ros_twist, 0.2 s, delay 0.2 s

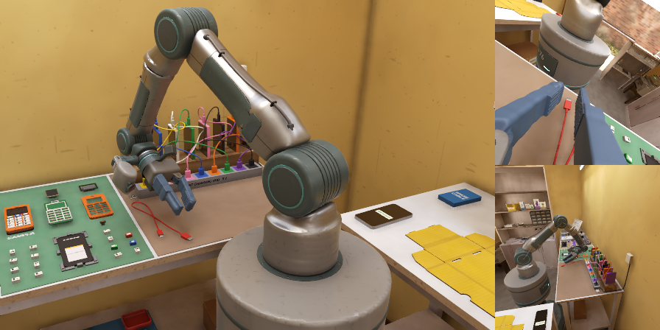R 270 247 73, -77 -48 -43, -59 79 17, 24. Base. Camera -764 212 622, 91 -11 -39, -11 -99 3

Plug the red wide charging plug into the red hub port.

twist: {linear: {x: -0.023, y: -0.005, z: -0.039}, angular: {x: -0.27, y: -0.03, z: 0.04}}
gripper: {position: 0.024}
cmd_vel: {linear: {x: 0.000, y: 0.000}, angular: {z: 0.00}}
